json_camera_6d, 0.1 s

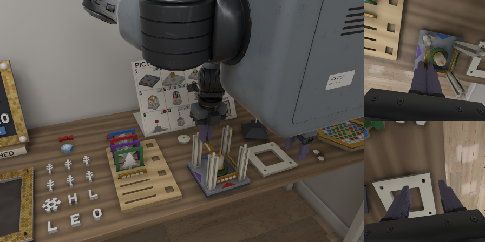R 395 105 1087, -2 83 55, 38 52 -76, 56. L 71 49 960, -5 78 62, 92 -20 33, 5. Base. Camera 749, 2 -83 -55
{"right": {"position": [0.395, 0.105, 1.087], "rotation": [0.923, -0.199, 0.329, 0.384, 0.518, -0.765], "gripper": 0.056}, "left": {"position": [0.071, 0.049, 0.960], "rotation": [-0.385, -0.589, 0.711, 0.922, -0.201, 0.332], "gripper": 0.005}, "base": [0.000, 0.000, 0.000]}

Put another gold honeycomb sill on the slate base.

{"right": {"position": [0.395, 0.105, 1.087], "rotation": [0.923, -0.198, 0.329, 0.384, 0.518, -0.765], "gripper": 0.056}, "left": {"position": [0.072, 0.056, 0.963], "rotation": [-0.385, -0.589, 0.711, 0.922, -0.201, 0.332], "gripper": 0.000}, "base": [0.000, 0.000, 0.000]}
